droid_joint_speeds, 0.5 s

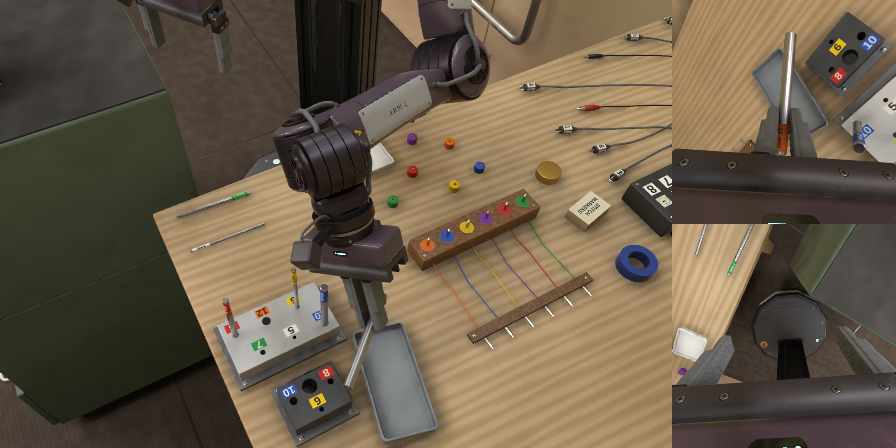R joints 146 0 -131 117 -31 35 -156, 376 7 214, 0 0 -100, 0 -100 0, 110. L joints 33 28 -26 82 68 -98 -55, 600 417 125, 28 43 -86, 4 -90 -44, 11. Torso joints 781. Camera 916 528 784, -52 -26 -81, -46 89 1

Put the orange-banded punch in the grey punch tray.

[0.00, 0.00, 0.00, 0.00, 0.00, 0.00, 0.00, 0.00, -0.03, -0.46, 0.85, -0.15, 0.12, 0.30, 0.10, 1.00, 0.000]
